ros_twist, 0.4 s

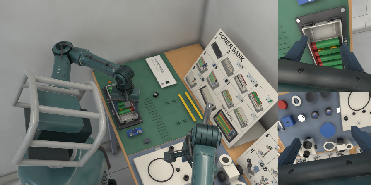R 376 -178 270, 0 0 -100, 0 100 0, 110. L 322 289 52, 0 0 -100, -90 43 0, 72. Base. Camera 85 -511 1125, 23 61 -76, 93 -36 -1

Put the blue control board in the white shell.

right_twist: {linear: {x: 0.000, y: 0.000, z: 0.000}, angular: {x: 0.00, y: 0.00, z: 0.00}}
right_gripper: {position: 0.110}
left_twist: {linear: {x: 0.001, y: -0.073, z: 0.005}, angular: {x: -0.01, y: -0.01, z: -1.83}}
left_gripper: {position: 0.072}
cmd_vel: {linear: {x: 0.000, y: 0.000}, angular: {z: 0.000}}
